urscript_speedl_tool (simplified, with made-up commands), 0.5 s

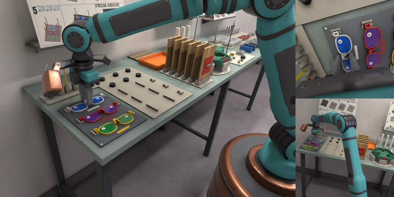R -198 386 628, 0 100 0, 73 0 -68, 27. Camera 1173, 3 51 86, 100 -6 0

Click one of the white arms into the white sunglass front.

speedl(in_tool([0.001, -0.002, -0.011, 0.01, 0.00, 0.04]), a=5)
rq_move(192)
